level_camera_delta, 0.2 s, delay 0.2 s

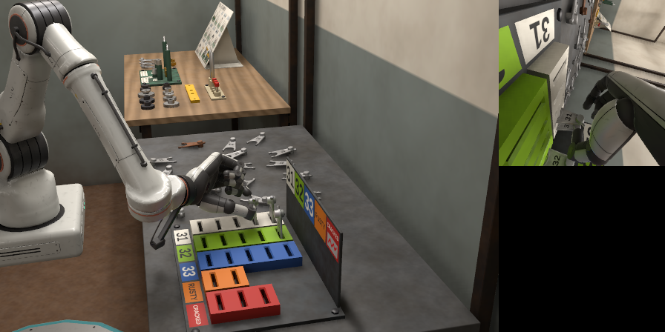R -3 586 1207, 90 39 19, -16 -11 98, 29, tips 23 31 156, 23 101 157, 9 62 101, -14 57 87, -31 56 80. Base. Camera 665, -1 38 92, 100 2 0

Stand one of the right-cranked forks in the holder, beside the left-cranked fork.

R454411491500500500501t500500499i500501500m499500504r500501506l501499505
